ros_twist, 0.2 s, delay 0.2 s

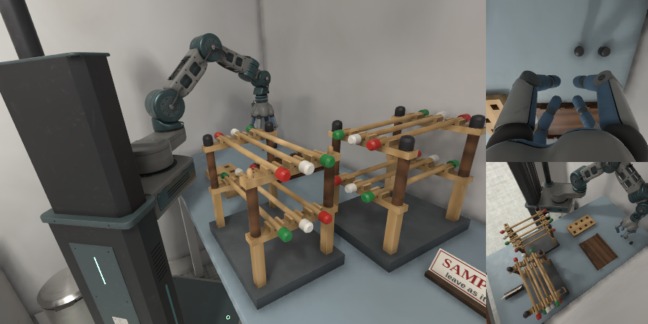R 574 -276 101, -1 0 -100, -17 -98 0, 39, tips 0 -29 158, 28 0 157, 0 29 158, -29 0 157. Base. Camera -566 -477 431, 89 25 -37, 23 -97 -10

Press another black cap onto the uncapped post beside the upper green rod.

twist: {linear: {x: 0.109, y: 0.020, z: -0.084}, angular: {x: 0.00, y: 0.00, z: 0.00}}
gripper: {position: 0.039}
thumb: {thumb_x: 0.000, thumb_y: 0.000, thumb_z: 0.000}
index: {index_x: 0.000, index_y: 0.000, index_z: 0.000}
middle: {middle_x: 0.000, middle_y: 0.000, middle_z: 0.000}
ring: {ring_x: 0.000, ring_y: 0.000, ring_z: 0.000}
cmd_vel: {linear: {x: 0.000, y: 0.000}, angular: {z: 0.00}}
